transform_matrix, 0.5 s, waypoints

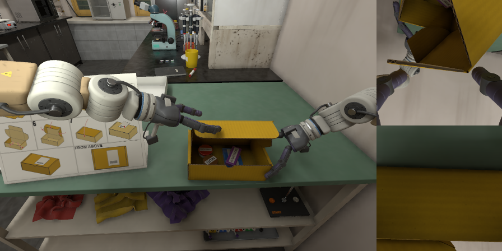R 496 -254 39, 5 77 -64, -100 7 0, 126, tips 0 -87 138, 0 87 138. L 475 -70 199, 27 -85 -44, 92 37 -15, 76, tips 0 47 146, 0 -46 147. Base. Head -3 38. Camera 121 -6 464, 78 -4 -62, -5 -100 0
right matrix: -0.050 -0.997 0.054 0.496 -0.639 0.074 0.766 -0.254 -0.768 0.003 -0.641 0.039; gripper: 0.126; thumb: 0.000 -0.087 0.138; index: 0.000 0.087 0.138
left matrix: -0.289 0.918 0.270 0.475 0.367 0.367 -0.855 -0.070 -0.884 -0.147 -0.443 0.199; gripper: 0.076; thumb: 0.000 0.047 0.146; index: 0.000 -0.046 0.147
base: 0.000 0.000 0.000
head: -0.052 0.665

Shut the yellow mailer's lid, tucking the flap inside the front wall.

right matrix: -0.050 -0.997 0.054 0.496 -0.639 0.073 0.766 -0.254 -0.768 0.004 -0.641 0.039; thumb: 0.000 -0.074 0.145; index: 0.000 0.066 0.147
left matrix: -0.289 0.918 0.270 0.475 0.367 0.367 -0.855 -0.069 -0.884 -0.148 -0.443 0.197
head: -0.049 0.664
